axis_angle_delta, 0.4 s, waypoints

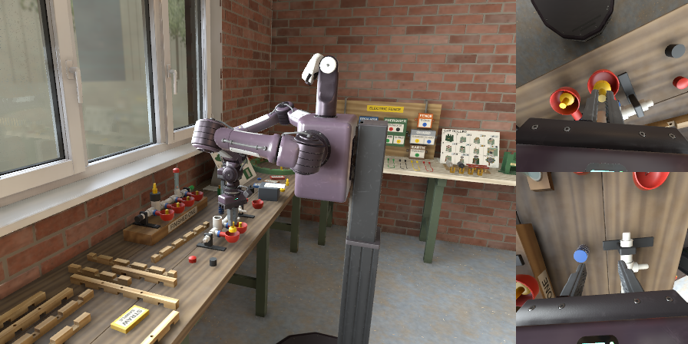R 542 -297 117, 0 0 -100, -100 -1 0, 50. L 400 6 106, 0 0 -100, 50 87 0, 11. Base. Camera -122 1257 692, 31 -91 -27, -95 -32 2

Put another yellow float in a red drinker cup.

right position: 0.0 0.0 0.0; rotation: -0.97 -0.20 -0.12 0.1
left position: 0.0 0.2 -1.6; gripper: 0.0
base: 0.0 0.0 0.0
